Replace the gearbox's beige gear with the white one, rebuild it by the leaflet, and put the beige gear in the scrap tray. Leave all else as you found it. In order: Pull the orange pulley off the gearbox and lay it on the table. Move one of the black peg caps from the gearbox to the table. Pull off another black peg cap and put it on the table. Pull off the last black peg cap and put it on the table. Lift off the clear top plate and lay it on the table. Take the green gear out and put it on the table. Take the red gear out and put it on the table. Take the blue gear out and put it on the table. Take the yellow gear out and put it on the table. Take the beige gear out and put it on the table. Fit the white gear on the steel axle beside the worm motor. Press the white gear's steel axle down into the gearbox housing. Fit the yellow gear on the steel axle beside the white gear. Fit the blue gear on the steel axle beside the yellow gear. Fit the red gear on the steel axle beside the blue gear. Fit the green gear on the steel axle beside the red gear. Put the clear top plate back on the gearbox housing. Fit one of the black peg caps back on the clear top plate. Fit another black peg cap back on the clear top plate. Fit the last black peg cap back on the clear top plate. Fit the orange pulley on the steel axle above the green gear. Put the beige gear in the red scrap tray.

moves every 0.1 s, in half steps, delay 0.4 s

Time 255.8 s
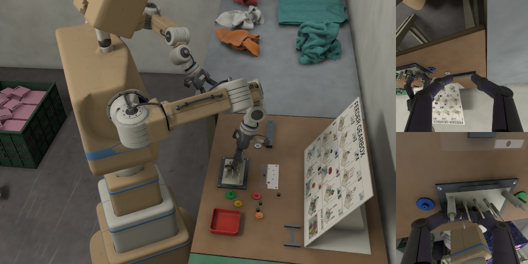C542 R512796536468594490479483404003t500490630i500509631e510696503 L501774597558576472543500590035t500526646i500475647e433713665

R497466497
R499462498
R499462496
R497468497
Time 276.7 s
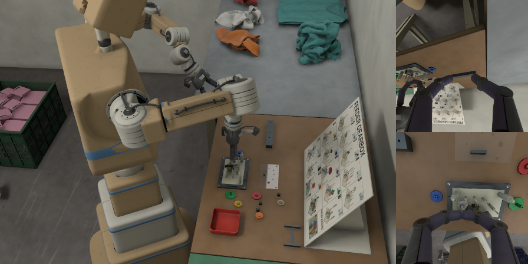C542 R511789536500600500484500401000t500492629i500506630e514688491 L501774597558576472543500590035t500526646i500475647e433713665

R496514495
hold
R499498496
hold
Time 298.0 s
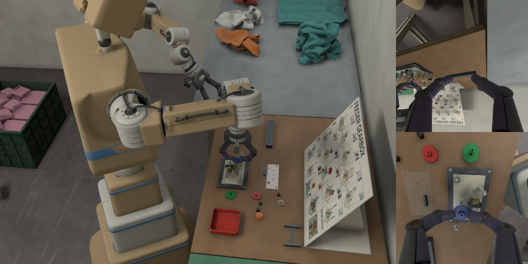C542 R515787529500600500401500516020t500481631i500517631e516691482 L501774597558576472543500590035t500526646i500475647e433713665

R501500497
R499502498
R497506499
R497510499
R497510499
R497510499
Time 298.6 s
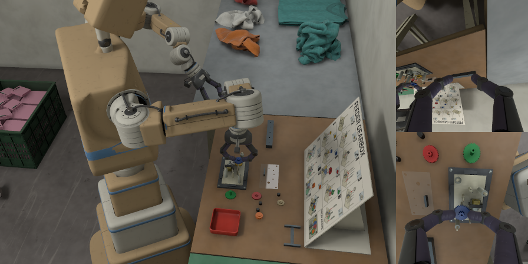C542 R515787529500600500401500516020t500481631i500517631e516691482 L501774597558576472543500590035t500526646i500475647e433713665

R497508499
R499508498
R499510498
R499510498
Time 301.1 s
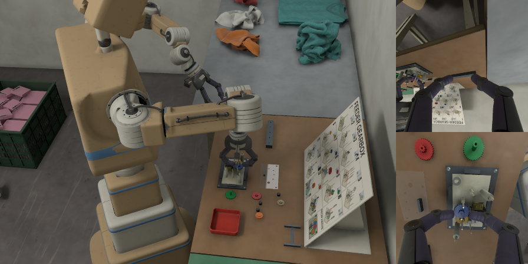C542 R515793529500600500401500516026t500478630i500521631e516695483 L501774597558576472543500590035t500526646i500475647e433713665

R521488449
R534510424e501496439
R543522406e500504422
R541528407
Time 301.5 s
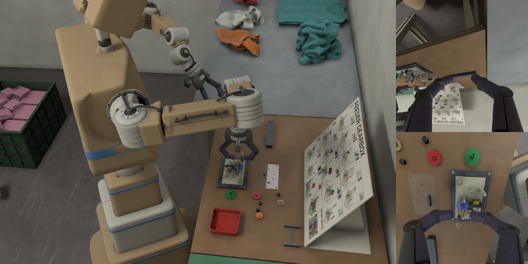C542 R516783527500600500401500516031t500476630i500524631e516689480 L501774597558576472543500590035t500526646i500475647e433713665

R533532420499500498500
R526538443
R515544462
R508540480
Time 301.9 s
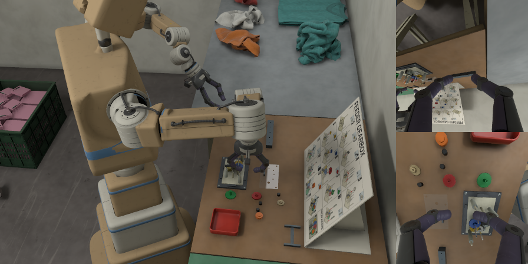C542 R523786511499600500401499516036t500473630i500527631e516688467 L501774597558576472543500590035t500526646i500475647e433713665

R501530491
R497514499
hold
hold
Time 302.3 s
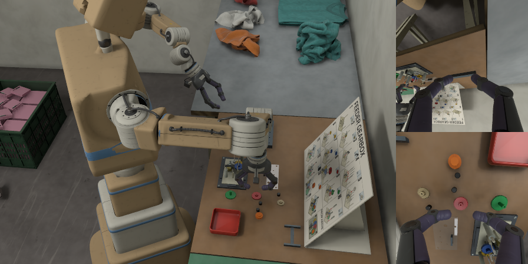C542 R528794500500600500401500516037t500473630i500527631e515693458 L501774597558576472543500590035t500526646i500475647e433713665

hold
hold
hold
hold
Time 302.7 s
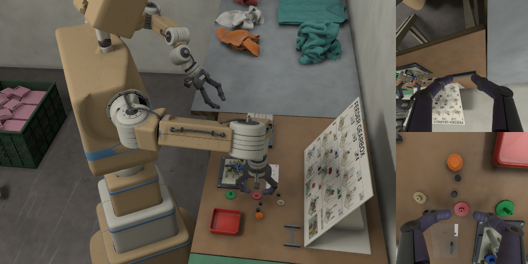C542 R528798500500600500401500516037t500473630i500527631e515696458 L501774597558576472543500590035t500526646i500475647e433713665

R498496501
hold
hold
R498498501
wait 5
R497508499
R497518497
R497520497
R497512499
hold
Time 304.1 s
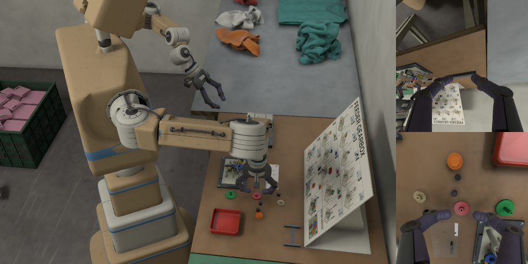C542 R528798500500600500401500516037t500473630i500527631e515696458 L501774597558576472543500590035t500526646i500475647e433713665

hold
Rt500506500i500495500
hold
Ri500495500
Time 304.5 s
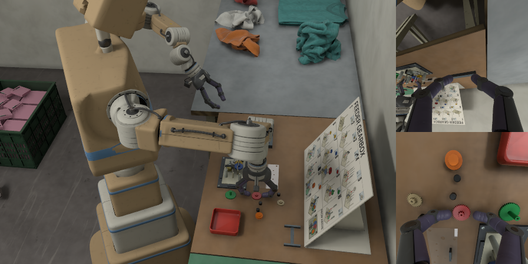C542 R528801500500600500401500516036t500473630i500527630e515698459 L501774597558576472543500590035t500526646i500475647e433713665

Rt500502500i500495500
Ri500495500
Rt500502500i500495500
Rt500499499i500498499
Rt500501498i500496498
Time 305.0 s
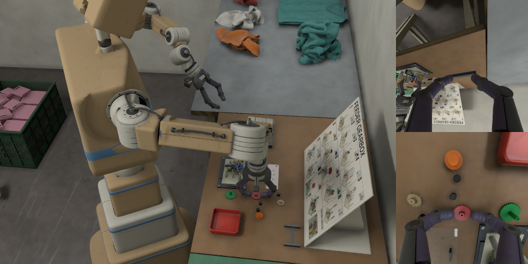C542 R528801500500600500401500516027t500479630i500522630e515698459 L501774597558576472543500590035t500526646i500475647e433713665

hold
Rt500504499i500496499
hold
Ri500496499
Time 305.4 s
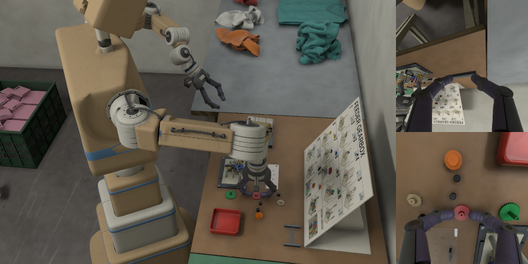C542 R528801500500600500401500516023t500479630i500519630e515698458 L501774597558576472543500590035t500526646i500475647e433713665

Ri500494498
Rt500504498i500493497
hold
Rt500506498i500491497
R497496499
Rt500507497i500490495
R500496500t500508497i500488495
R500492500
R498474501500502500500t500508496i500487494
R495454504500504500500
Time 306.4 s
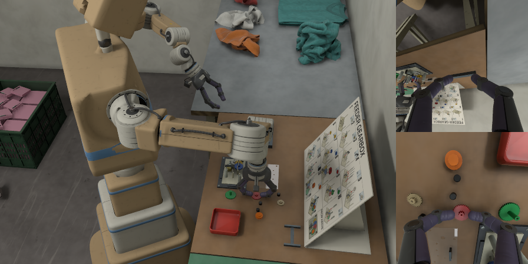C542 R528801500500600500401500516022t500479630i500518630e515698458 L501774597558576472543500590035t500526646i500475647e433713665

R489440516500508500500
R478438530500512500500e504462518
R463446554498518501500
R452456572498522501500
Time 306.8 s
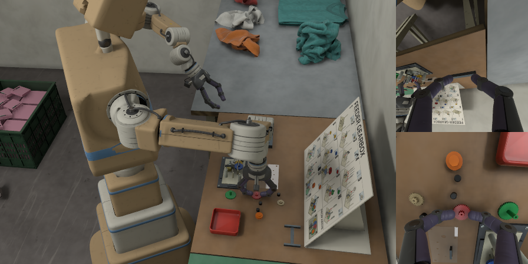C542 R528799500500600500401500516022t500480631i500518631e515697458 L501774597558576472543500590035t500526646i500475647e433713665

R450466578501524502500
R453472574501522502500
R462488557500514500500
R471502541500510500500
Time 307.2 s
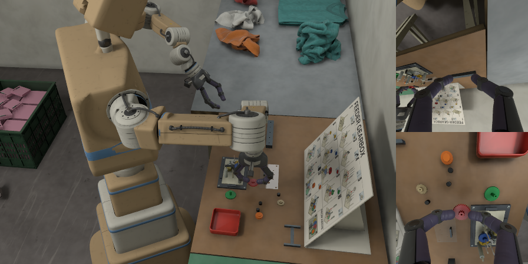C542 R524788506501600500403501525022t500480631i500518631e516690461 L501774597558576472543500590035t500526646i500475647e433713665

R482514523
R492520509
hold
R497504499
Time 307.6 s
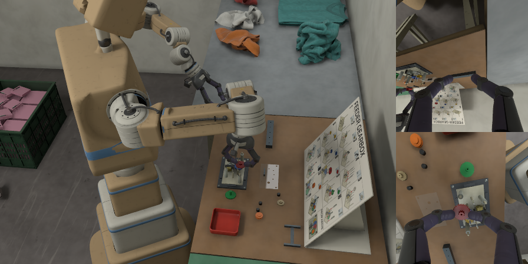C542 R515783521500600500408501538022t500480631i500518631e517689474 L501774597558576472543500590035t500526646i500475647e433713665

hold
R497498497500502500500
hold
R499498498
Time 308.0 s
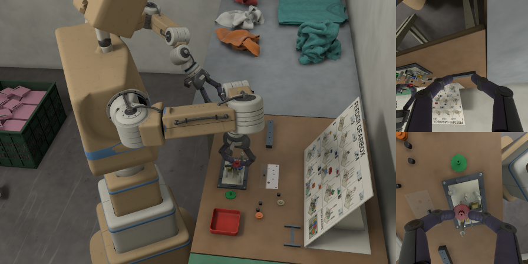C542 R513786524500600500409500540022t500480631i500518631e517692477 L501774597558576472543500590035t500526646i500475647e433713665

hold
hold
hold
hold
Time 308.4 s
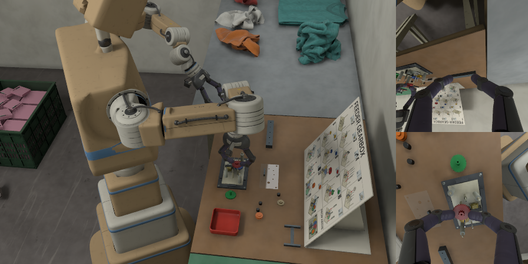C542 R513786524500600500409500541022t500480631i500518631e517692477 L501774597558576472543500590035t500526646i500475647e433713665

hold
R499498498
R499502498
R499504498
R499506498
R499508498
R497510499
R497508499
R497508499
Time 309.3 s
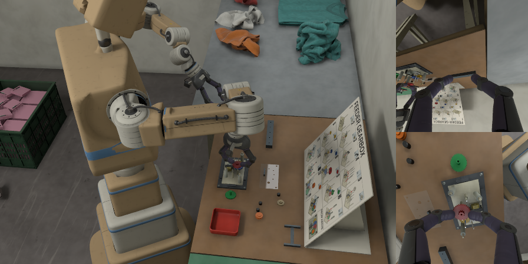C542 R514787524500600500409500541022t500480631i500518631e517692477 L501774597558576472543500590035t500526646i500475647e433713665

R499508498
R499508498
R497508499
R497508499
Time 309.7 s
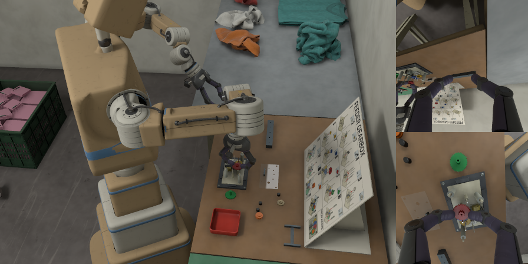C542 R513789524500600500409500541022t500480631i500518631e517694478 L501774597558576472543500590035t500526646i500475647e433713665

R497506499
hold
hold
hold
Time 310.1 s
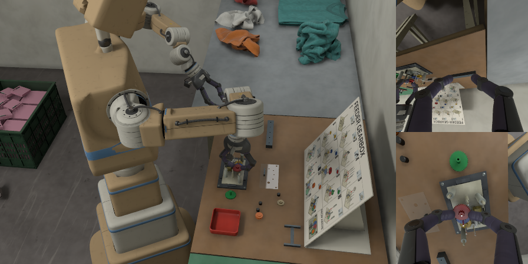C542 R514791524500600500409500541022t500480631i500518631e516695478 L501774597558576472543500590035t500526646i500475647e433713665

Rt500504498i500493497
Rt500501500i500499500
Rt500498500i500502500
Rt500496500i500504500
Rt500497500
hold
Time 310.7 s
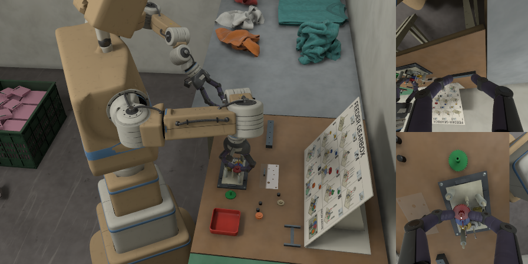C542 R513792524500600500409500541022t500480631i500518631e516696478 L501774597558576472543500590035t500526646i500475647e433713665

hold
Rt500501499
hold
hold
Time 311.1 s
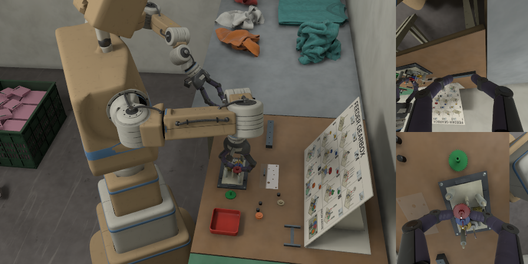C542 R514792524500600500409500541028t500477631i500522631e516696478 L501774597558576472543500590035t500526646i500475647e433713665

hold
R499478498
R499458498e501470497
R496448493500496500500e502460493
R493454485500494500500t500494500i500506499
R488472468500490500500
R481500449500486500500i500505500
R475524430500478500500
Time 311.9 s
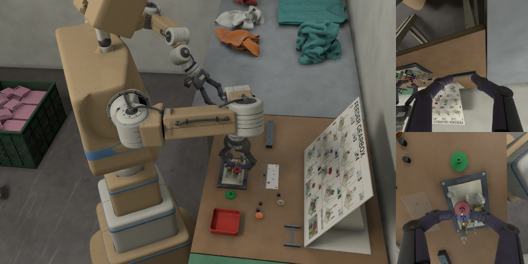C542 R514789524500600500409500541028t500477630i500522631e517693477 L501774597558576472543500590035t500526646i500475647e433713665

R471536417501474502500
R473542423501474502500
R481538443500480500500
R487534466499488498500
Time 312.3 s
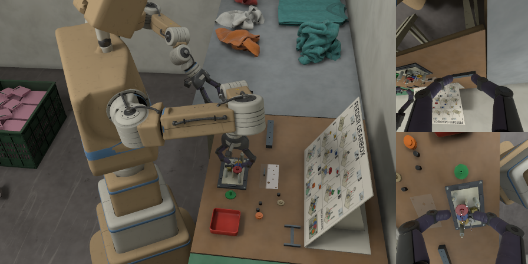C542 R512783520500600500407501536038t500472630i500527630e517689471 L501774597558576472543500590035t500526646i500475647e433713665

R493526485500494500500
R497514497
hold
hold
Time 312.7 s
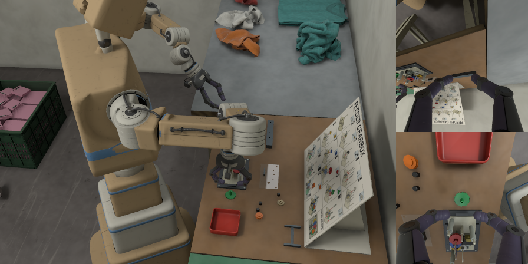C542 R507792504500600500402500518040t500471630i500528631e515694459 L501774597558576472543500590035t500526646i500475647e433713665

hold
hold
hold
hold
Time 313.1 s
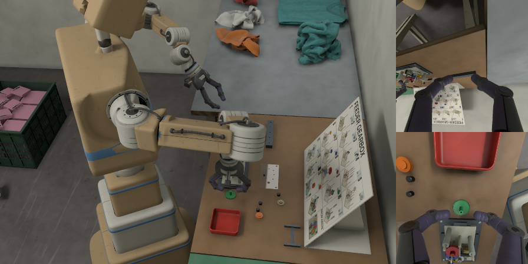C542 R506796502500600500401500516040t500471630i500528631e515697457 L501774597558576472543500590035t500526646i500475647e433713665

hold
R500506500
R500516500
R497522499
R497522499
R497516499
R498510501499500498500
hold
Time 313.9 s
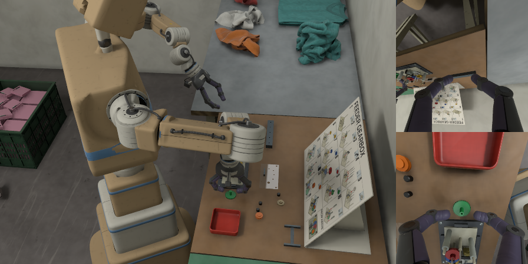C542 R506798502500600500401500516040t500471630i500528631e515698458 L501774597558576472543500590035t500526646i500475647e433713665

hold
hold
Rt500506500i500495500
hold
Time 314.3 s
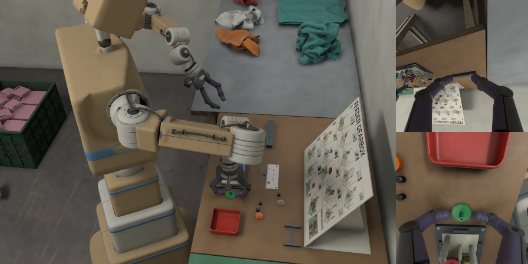C542 R506801502500600500401500516040t500471630i500528631e515701458 L501774597558576472543500590035t500526646i500475647e433713665

Rt500505500i500495500
R497498499i500495500
Ri500495500
Rt500497500i500498500
Rt500500499i500496498
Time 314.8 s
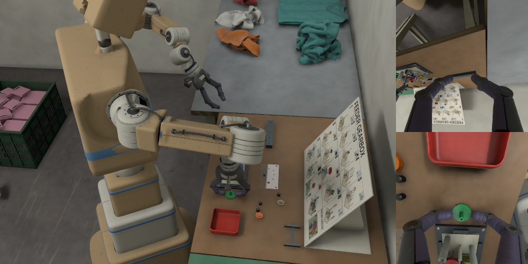C542 R506801502500600500401500516030t500477630i500524631e515701459 L501774597558576472543500590035t500526646i500475647e433713665

Rt500502499
Rt500504499i500495498
hold
hold
Rt500504499i500495498
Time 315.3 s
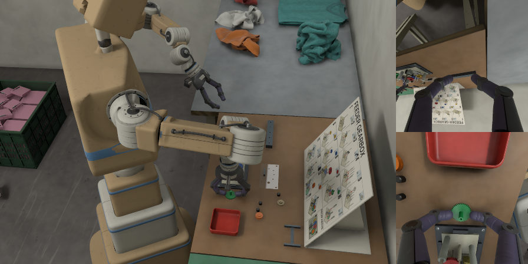C542 R506801502500600500401500516028t500476630i500521631e515701459 L501774597558576472543500590035t500526646i500475647e433713665

R497496499i500494498
Rt500505499i500493498
Rt500506498i500492497
R500496500i500490496
R500490500500502500500t500507497i500489495
R498472501500514500500
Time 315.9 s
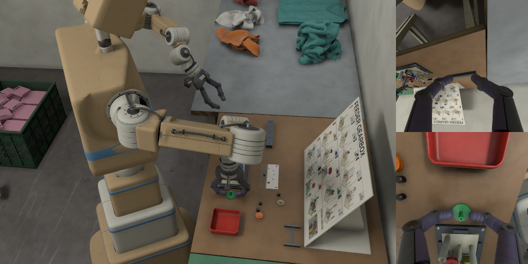C542 R506801502500600500401500516026t500477630i500520630e515701459 L501774597558576472543500590035t500526646i500475647e433713665

R499452503500530500500t500509496i500488495e502468499
R499438509500558500500i500487494e503456503
R500432519500582500500
R501442529500594500500
